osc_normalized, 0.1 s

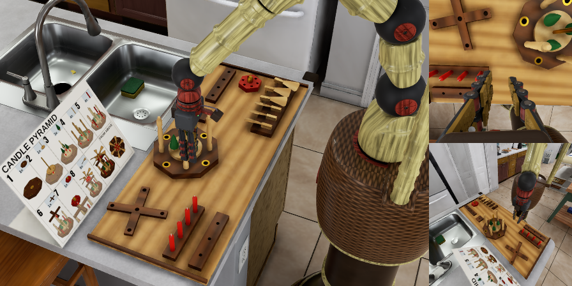R 551 182 207, 0 -1 -100, 1 -100 1, 28. Base. Camera 94 1247 1385, 24 -67 -70, -94 -34 0

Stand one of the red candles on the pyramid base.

[-0.049, 0.096, -0.071, 0.000, 0.000, 0.000, 0.57, 0.000, 0.000, 0.000]
